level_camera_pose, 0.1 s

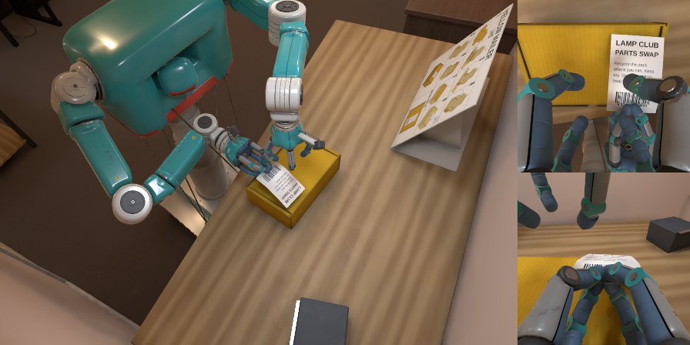R -71 800 528, 78 14 -61, -51 70 -50, 0, tips 0 -6 122, 6 0 123, 0 6 122, -6 0 122. L -9 745 530, 0 100 0, 10 0 -99, 54, tips 0 34 123, 34 0 123, 0 -33 123, -33 0 123. Base. Camera 939, -10 83 54, 99 12 0
R482700382578514439449570450000t500500500i500500500m500500500r500500500 L498686382500600500510500401054t500500500i500500500m500500500r500500500 B500500500

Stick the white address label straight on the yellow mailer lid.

R486702391575514436446570452000t500516490i477500483m500479485r522500485 Lm500499500r499500500
